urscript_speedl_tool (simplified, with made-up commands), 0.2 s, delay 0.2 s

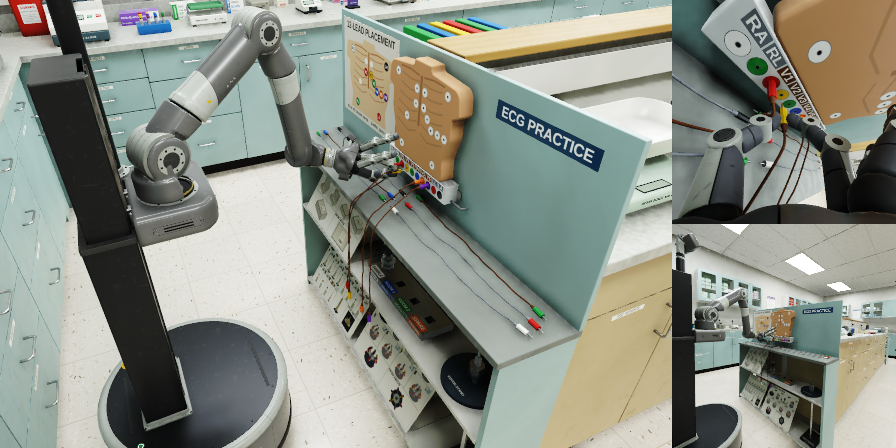R 151 718 1348, 98 18 -11, 10 -86 -50, 5, tips 0 -15 175, 30 127 154, 0 12 178, -30 127 155. Base. Camera 1580, -1 56 83, 100 2 0

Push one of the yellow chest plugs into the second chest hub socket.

speedl(in_tool([0.011, -0.003, 0.017, 0.02, 0.04, -0.01]), a=5)
rq_move(255)
set_thumb([0.000, 0.000, 0.000])
set_index([0.000, 0.000, 0.000])
set_middle([0.000, 0.000, 0.000])
set_ring([0.000, 0.000, 0.000])
set_base([0.000, 0.000, 0.00])
